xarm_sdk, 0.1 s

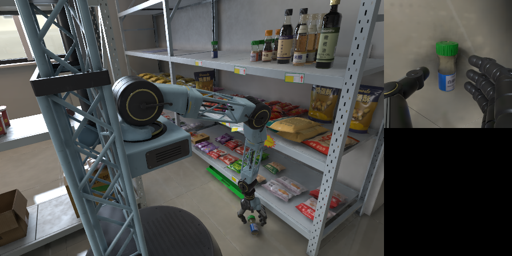R 639 30 63, 12 -9 -99, 80 -58 15, 72, tips 0 -49 176, 30 46 178, 0 47 178, -30 47 178. Camera -119 -639 1119, 45 79 -40, 85 -52 -7
arm.set_servo_cartesian([639.1, 30.1, 63.4, 171.5, 0.3, 54.1])
arm.set_gripper_position(402)
arm.move_thumb(0.0, -48.7, 175.9)
arm.move_index(30.3, 46.4, 178.1)
arm.move_middle(0.0, 46.6, 178.2)
arm.move_ring(-30.3, 46.7, 178.5)

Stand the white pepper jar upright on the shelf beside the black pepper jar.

arm.set_servo_cartesian([642.4, 27.1, 34.2, 171.2, -0.1, 54.8])
arm.set_gripper_position(352)
arm.move_thumb(0.0, -43.7, 175.9)
arm.move_index(30.3, 41.3, 178.1)
arm.move_middle(0.0, 41.6, 178.2)
arm.move_ring(-30.3, 41.7, 178.5)
